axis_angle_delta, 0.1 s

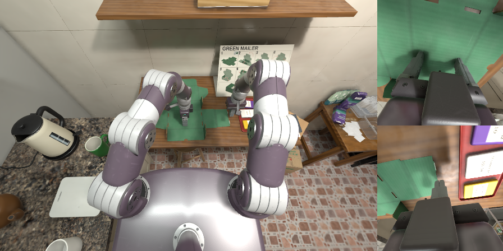R 516 -251 48, -1 -1 -100, 5 -100 1, 0. L 506 22 16, 0 0 -100, -100 -4 0, 80. Base. Head 0 60. Camera 10 -1 791, 50 0 -87, 0 -100 0

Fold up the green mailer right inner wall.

right position: 0.2 -0.4 -1.5; gripper: 0.5
left position: 0.0 0.4 0.5; rotation: 0.04 0.06 1.00 1.0
base: 0.0 0.0 0.0
